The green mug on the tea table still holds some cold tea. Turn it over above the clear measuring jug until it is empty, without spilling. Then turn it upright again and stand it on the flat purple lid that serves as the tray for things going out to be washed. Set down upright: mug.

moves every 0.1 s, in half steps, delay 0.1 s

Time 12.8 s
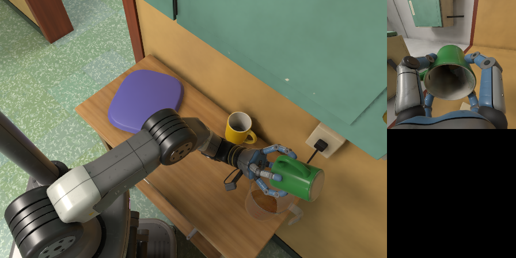C561 R556664309567450445572562531070t500459623i539500623m500542623r454500623e488634319

Ri452502473m502451474r551502476
R496496497i452502473m502451474r551502476
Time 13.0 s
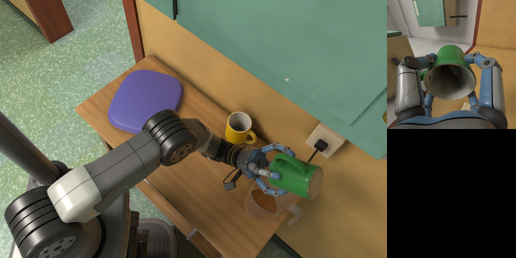C561 R556664309566448446573561531070t500459623i539500623m500542623r454500623e488634319

Ri452502473m502451474r551502476
Ri452502473m502451474r551502476
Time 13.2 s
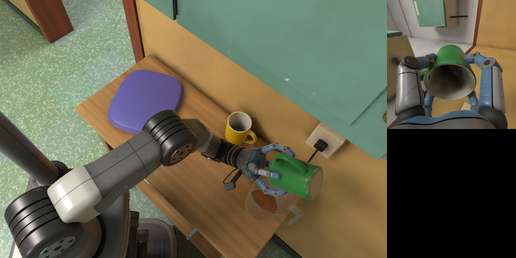C561 R556664309566448446573561531070t500459623i539500623m500542623r454500623e488634319

Ri452502473m502451474r551502476
Ri452502473m502451474r551502476
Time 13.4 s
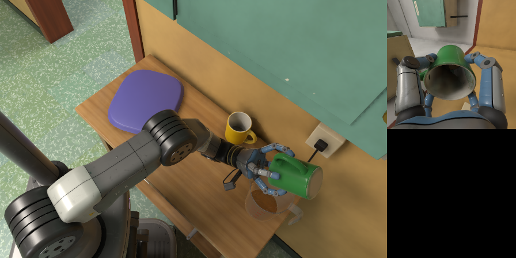C561 R555664309566448446573561531070t500459623i539500623m500542623r454500623e488634319

Ri452502473m502451474r551502476
Ri452502473m502451474r551502476
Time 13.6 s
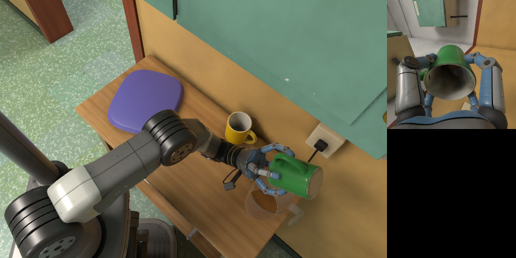C561 R556664309566448446573561531070t500459623i539500623m500542623r454500623e488634319

Ri452502473m502451474r551502476
Ri452502473m502451474r551502476
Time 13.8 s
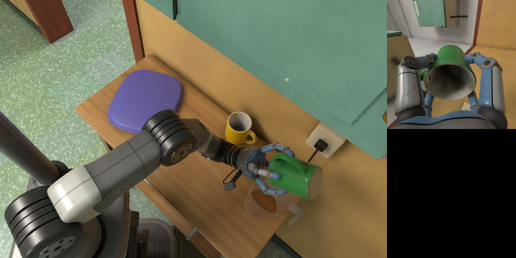C561 R556664309566448446573561531070t500459623i539500623m500542623r454500623e488634319

Ri452502473m502451474r551502476
Ri452502473m502451474r551502476
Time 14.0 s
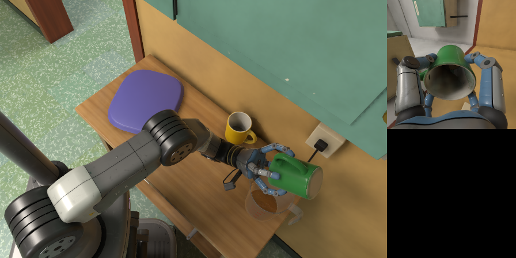C561 R556664309566448446573561531070t500459623i539500623m500542623r454500623e488634319

Ri452502473m502451474r551502476
Ri452502473m502451474r550502476
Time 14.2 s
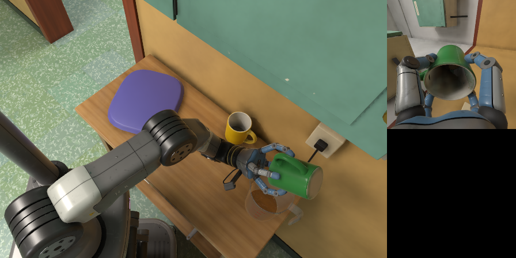C561 R556664309566448446573561531070t500459623i539500623m500542623r454500623e488634319

R500496496503500501500i452502473m502451474r550502476
R505494493505500506500i452502473m502451474r550502476
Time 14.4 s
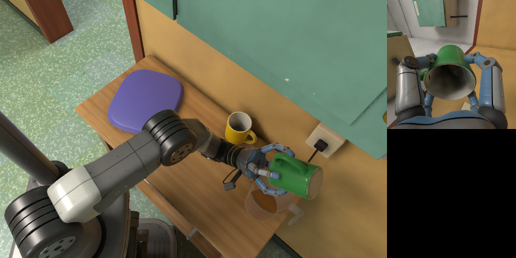C561 R556664309566449446573561531070t500459623i539500623m500542623r454500623e488634319

R510494488511500512500i452502473m502451474r550502476
R514496484517500520500i452502473m502451474r550502476
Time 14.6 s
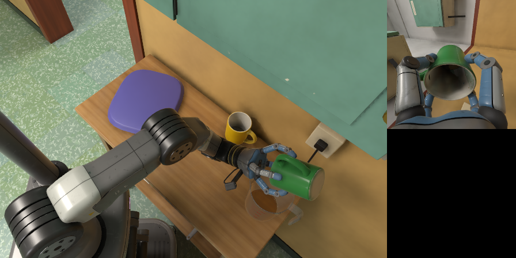C561 R557663308568452444571563533070t500459623i539500623m500542623r454500623e488633319

R520498481522500525500i452502473m502450474r550503476
R520500478523500527500i452502473m502450474r550503477
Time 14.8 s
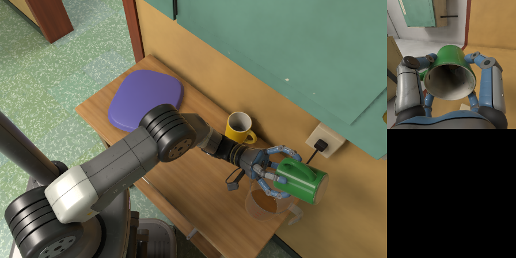C561 R559664306572466440564567539070t500459623i539500623m500542623r454500623e487626318

R519502479523500528500i452502473m502450474r550503477
R518502482523500528500i452502473m502450474r550503477
